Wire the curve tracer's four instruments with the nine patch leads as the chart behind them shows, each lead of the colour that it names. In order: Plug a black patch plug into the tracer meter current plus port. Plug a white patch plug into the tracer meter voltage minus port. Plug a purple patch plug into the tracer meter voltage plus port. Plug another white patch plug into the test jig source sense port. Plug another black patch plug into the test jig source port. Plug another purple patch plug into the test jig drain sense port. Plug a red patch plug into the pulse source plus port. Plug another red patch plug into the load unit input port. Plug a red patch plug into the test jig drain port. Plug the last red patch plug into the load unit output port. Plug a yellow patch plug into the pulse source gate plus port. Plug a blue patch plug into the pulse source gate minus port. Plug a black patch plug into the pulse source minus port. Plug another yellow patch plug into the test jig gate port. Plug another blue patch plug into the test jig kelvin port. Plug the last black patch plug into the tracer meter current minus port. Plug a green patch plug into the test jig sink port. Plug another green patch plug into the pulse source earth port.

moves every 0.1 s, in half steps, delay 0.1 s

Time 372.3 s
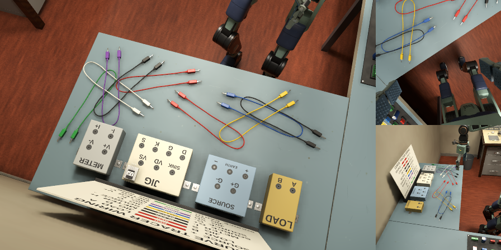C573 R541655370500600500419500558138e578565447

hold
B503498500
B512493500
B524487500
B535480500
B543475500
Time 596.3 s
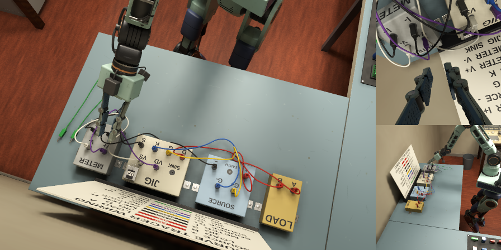C573 R440701308465564432589499454026e502585390

hold
R500498500500500500500
R496500501
R471500510
R441500521
R413500529500498500500
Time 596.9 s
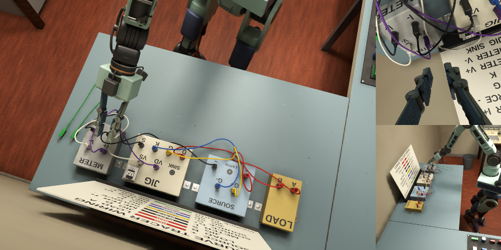C573 R438701308465564432589500454026e500585390

R402502534
R400514536499498499500
R406530533497496500500
R418554528
R434574522500498500500e435564494
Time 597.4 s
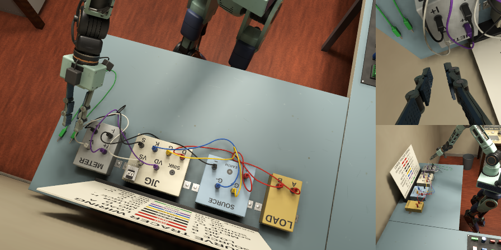C573 R412704317466564431590500456026e481592397

R458590513500498500500e446572484
R478598509e458574474
R497592503500500503500e473566470
R506578497e485558471
R507562499
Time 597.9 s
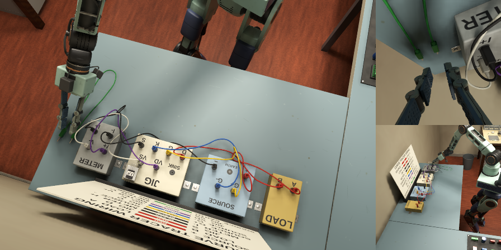C573 R402727320468564430591500458026e468610393

R504542499
R501520499
R503506500
hold
hold
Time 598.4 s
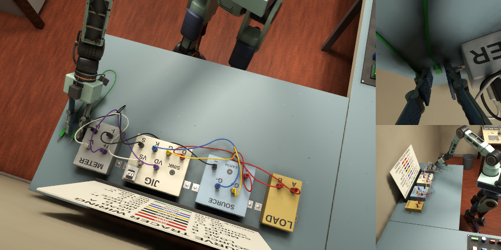C573 R403737320467563430591500458026e466618389

R500502500500498500490
R500502500500498500490
R499502501501500499477
hold
hold
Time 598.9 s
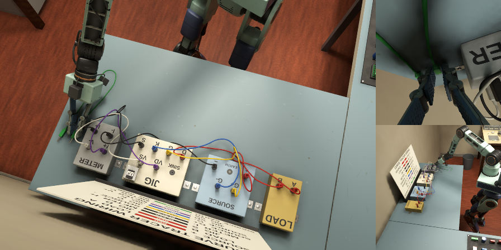C573 R403737320468564430591500458014e466618389

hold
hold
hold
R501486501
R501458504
